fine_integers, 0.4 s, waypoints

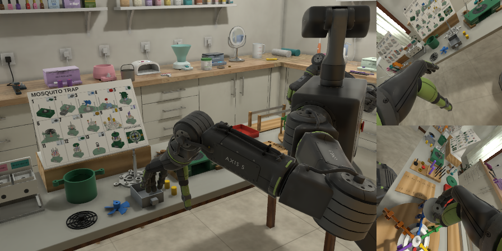R 224 -569 186, 1 1 -100, 71 71 1, 22, tips 15 29 124, 21 66 125, 4 64 125, -13 59 122, -28 61 109. L 287 451 219, 0 0 -100, -94 35 0, 96, tips 15 12 123, 21 -106 124, 4 -106 125, -13 -107 122, -28 -104 102. Base. Camera -113 1055 646, 47 -82 -33, -87 -49 -2
22358,-56922,18589,11988,28996,172,2185,1548,2857,12390,2145,6649,12544,443,6434,12468,-1281,5913,12178,-2752,6101,10949,28708,45107,21881,17952,-25744,50,9600,1505,1201,12308,2109,-10567,12423,399,-10620,12530,-1253,-10689,12155,-2813,-10438,10222,0,0,0

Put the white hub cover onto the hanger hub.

19739,-64280,15617,12063,29039,-91,703,1674,4164,12020,2049,5605,12248,460,6141,12371,-1283,5909,12180,-2747,6098,10950,28720,45090,21901,17952,-25736,29,9600,1506,1197,12309,2109,-10565,12424,399,-10619,12530,-1253,-10689,12155,-2813,-10438,10222,2,0,2
